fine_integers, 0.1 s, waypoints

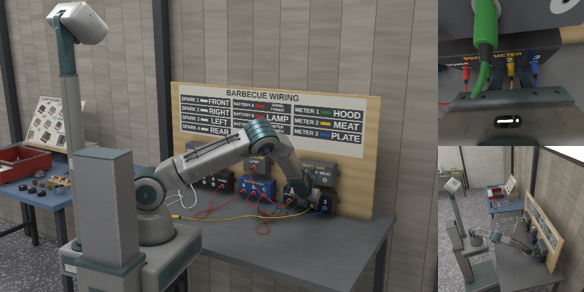R 648 -386 50, 66 -9 -74, -16 -99 -2, 32. Camera -1040 -737 773, 88 39 -27, 41 -91 -2
64768,-38644,4989,28877,-2367,11067,3239

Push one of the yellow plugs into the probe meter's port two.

64766,-38645,4978,28725,-2436,11156,3217
